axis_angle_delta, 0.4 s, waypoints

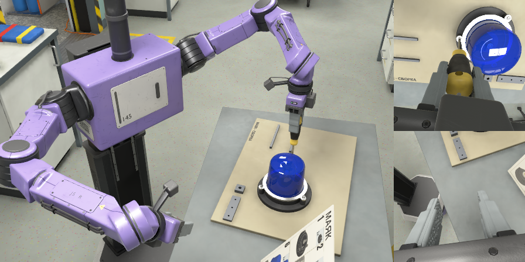R 560 -200 1081, -24 67 -71, 94 34 0, 50. L 497 304 1079, 3 1 -100, 40 -92 0, 32. Base. Camera 1110 -572 1864, -62 50 -61, 64 76 -3

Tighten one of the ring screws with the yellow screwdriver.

right position: 0.0 0.0 0.0
left position: 0.0 0.2 -0.1; rotation: 0.00 0.00 -1.00 61.7; gripper: 0.0
